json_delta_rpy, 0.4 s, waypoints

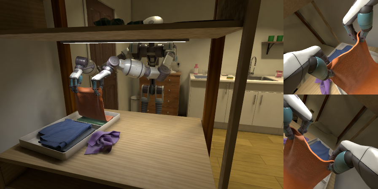R 832 -418 1084, 14 -1 -99, 99 6 13, 0, tips 24 50 154, 30 67 156, 8 60 155. L 850 -223 1082, 13 -1 -99, -91 40 -13, 0, tips 21 -48 154, 28 -66 155, 7 -62 155. Base. Camera 1846 365 1383, -93 -25 -27, -25 97 0

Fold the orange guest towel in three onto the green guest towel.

{"right": {"position": {"x": -20.0, "y": 3.9, "z": -23.2}, "rotation": {"roll": -0.1, "pitch": 1.4, "yaw": -0.7}, "thumb": {"thumb_x": 2.1, "thumb_y": 35.0, "thumb_z": -16.1}, "index": {"index_x": -2.1, "index_y": -24.4, "index_z": -10.8}, "middle": {"middle_x": -0.8, "middle_y": -10.7, "middle_z": -6.3}}, "left": {"position": {"x": -17.0, "y": 3.7, "z": -22.7}, "rotation": {"roll": -0.2, "pitch": 1.6, "yaw": -0.9}, "thumb": {"thumb_x": 4.5, "thumb_y": -36.1, "thumb_z": -16.5}, "index": {"index_x": 1.4, "index_y": 22.9, "index_z": -10.8}, "middle": {"middle_x": -0.9, "middle_y": 12.8, "middle_z": -6.9}}}
